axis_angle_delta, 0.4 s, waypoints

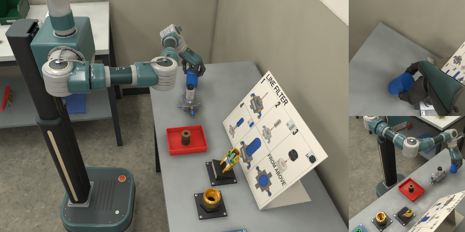R 518 231 82, 0 0 -100, 98 -18 0, 48, tips 15 16 124, 23 80 125, 6 79 125, -9 40 61, -21 39 55. Base. Camera 425 -958 968, 1 71 -70, 100 0 1

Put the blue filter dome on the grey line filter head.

position: -0.1 -1.2 7.5; rotation: 0.00 0.01 1.00 15.7; gripper: 3.4; thumb: 0.4 4.2 -1.4; index: -0.2 -2.5 -0.5; middle: 0.0 -2.2 -0.7; ring: 0.0 0.1 -0.4; little: 0.0 0.1 -0.3
base: 0.0 0.0 0.0
